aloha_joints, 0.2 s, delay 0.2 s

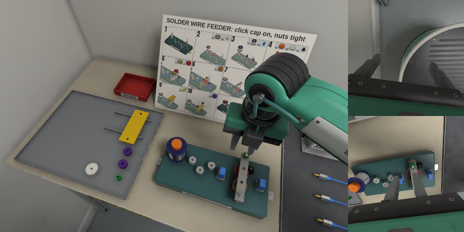R joints 77 57 -77 115 -95 95 -117, 519 -279 998, 0 1 -100, -10 -99 -1, 30. L joints -32 8 -10 86 0 -44 1, 185 246 433, 16 -1 -99, -20 -98 -2, 110. Torso joints 665. Camera 262 -185 1434, 58 16 -80, 22 -97 -3
[-0.562, 0.146, -0.174, 1.494, 0.004, -0.759, 0.022, 1.00, 1.343, 1.000, -1.338, 2.007, -1.664, 1.654, -2.049, 0.27, 0.665]

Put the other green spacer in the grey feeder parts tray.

[-0.562, 0.145, -0.174, 1.494, 0.004, -0.760, 0.022, 1.00, 1.320, 1.032, -1.345, 1.978, -1.687, 1.627, -2.109, 0.27, 0.665]
